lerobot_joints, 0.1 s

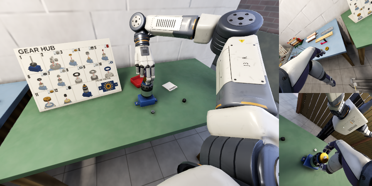R joints 129 51 -128 83 143 -110 -125, 455 -334 1004, 0 0 -100, -90 44 -1, 42, tips 15 18 124, 24 75 125, 6 75 125, -10 41 65, -22 40 58. L joints -50 82 95 110 93 -98 13, 376 499 1089, 0 0 -100, -100 0 0, 96, tips 15 12 123, 21 -106 124, 4 -106 125, -13 -107 122, -28 -104 102. Torso joints 573. Base. Head -36 41. Camera 119 -49 1293, 62 -44 -65, -58 -81 0
{"right_j1.pos": 128.8, "right_j2.pos": 50.8, "right_j3.pos": -127.7, "right_j4.pos": 83.3, "right_j5.pos": 142.9, "right_j6.pos": -110.4, "right_j7.pos": -125.4, "right_grip.pos": 44, "right_thumb_x.pos": 14.8, "right_thumb_y.pos": 18.3, "right_thumb_z.pos": 124.0, "right_index_x.pos": 24.0, "right_index_y.pos": 75.3, "right_index_z.pos": 125.1, "right_middle_x.pos": 6.4, "right_middle_y.pos": 75.4, "right_middle_z.pos": 125.2, "right_ring_x.pos": -9.7, "right_ring_y.pos": 40.7, "right_ring_z.pos": 65.0, "right_little_x.pos": -21.9, "right_little_y.pos": 39.5, "right_little_z.pos": 57.7, "left_j1.pos": -49.5, "left_j2.pos": 82.3, "left_j3.pos": 95.2, "left_j4.pos": 110.2, "left_j5.pos": 92.7, "left_j6.pos": -98.3, "left_j7.pos": 12.7, "left_grip.pos": 100, "left_thumb_x.pos": 15.0, "left_thumb_y.pos": 12.0, "left_thumb_z.pos": 123.1, "left_index_x.pos": 21.1, "left_index_y.pos": -105.7, "left_index_z.pos": 124.2, "left_middle_x.pos": 4.0, "left_middle_y.pos": -106.2, "left_middle_z.pos": 125.3, "left_ring_x.pos": -12.6, "left_ring_y.pos": -106.9, "left_ring_z.pos": 121.5, "left_little_x.pos": -28.2, "left_little_y.pos": -104.4, "left_little_z.pos": 102.2, "t1.pos": 573.1, "forward.pos": 0.0, "left.pos": 0.0, "turn_left.pos": 0.0, "pan.pos": -35.5, "tilt.pos": 40.7}

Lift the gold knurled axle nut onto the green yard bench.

{"right_j1.pos": 128.1, "right_j2.pos": 59.5, "right_j3.pos": -122.4, "right_j4.pos": 86.3, "right_j5.pos": 144.2, "right_j6.pos": -100.5, "right_j7.pos": -99.4, "right_grip.pos": 44, "right_thumb_x.pos": 14.9, "right_thumb_y.pos": 18.5, "right_thumb_z.pos": 124.0, "right_index_x.pos": 24.0, "right_index_y.pos": 75.4, "right_index_z.pos": 125.0, "right_middle_x.pos": 6.4, "right_middle_y.pos": 75.3, "right_middle_z.pos": 125.1, "right_ring_x.pos": -9.7, "right_ring_y.pos": 39.7, "right_ring_z.pos": 66.5, "right_little_x.pos": -21.8, "right_little_y.pos": 39.7, "right_little_z.pos": 59.1, "left_j1.pos": -49.4, "left_j2.pos": 82.5, "left_j3.pos": 95.4, "left_j4.pos": 110.0, "left_j5.pos": 92.7, "left_j6.pos": -98.5, "left_j7.pos": 12.7, "left_grip.pos": 100, "left_thumb_x.pos": 15.0, "left_thumb_y.pos": 12.0, "left_thumb_z.pos": 123.1, "left_index_x.pos": 21.1, "left_index_y.pos": -105.7, "left_index_z.pos": 124.2, "left_middle_x.pos": 4.0, "left_middle_y.pos": -106.2, "left_middle_z.pos": 125.3, "left_ring_x.pos": -12.6, "left_ring_y.pos": -106.9, "left_ring_z.pos": 121.5, "left_little_x.pos": -28.2, "left_little_y.pos": -104.4, "left_little_z.pos": 102.2, "t1.pos": 571.6, "forward.pos": 0.0, "left.pos": 0.0, "turn_left.pos": 0.0, "pan.pos": -35.5, "tilt.pos": 40.7}
